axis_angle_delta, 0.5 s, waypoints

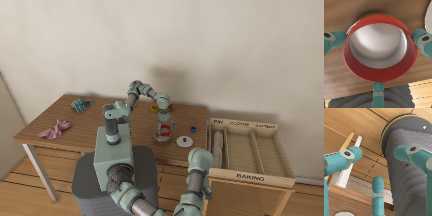R 369 -291 1039, -1 0 -100, -94 35 1, 49, tips 0 -32 146, 28 16 147, -28 16 146. L 338 316 943, -1 0 -100, 98 -18 -1, 92, tips 0 56 147, 45 -26 147, -46 -26 147. Base. Camera 142 -809 1880, 14 82 -55, 98 -18 -2

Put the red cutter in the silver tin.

right position: -0.5 0.1 0.2; rotation: 0.12 -0.99 0.02 0.2; thumb: 0.0 0.0 0.0; index: 0.0 0.0 0.0; middle: 0.0 0.0 0.0
left position: -0.5 0.1 0.2; rotation: 0.00 -1.00 0.02 0.3; gripper: 7.7; thumb: 0.0 -0.9 0.0; index: -1.3 0.7 -0.1; middle: 1.3 0.7 -0.1
base: 0.0 0.0 0.0
